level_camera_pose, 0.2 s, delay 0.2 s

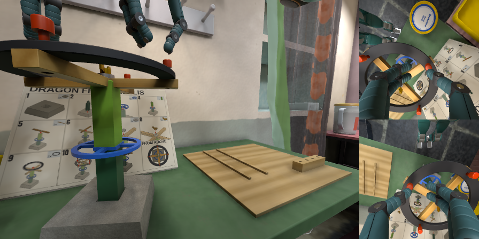R -39 -113 243, -4 100 -3, -76 -5 -64, 30, tips 0 -24 145, 12 23 147, -12 22 147. L -233 -111 235, 0 100 0, -79 0 61, 30, tips 0 24 145, 12 -23 146, -12 -23 146. Base. Head -40 6. Camera 230, 0 10 99, 100 0 0
R490472311496600497424495436030t500500500i500500500m500500500 L442472309500600500421500561030t500500500i500500500m500500500 B500500500 E500500

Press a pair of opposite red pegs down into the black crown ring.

R490473311499600500425499434030 L442472309501600500421500561030m500501500
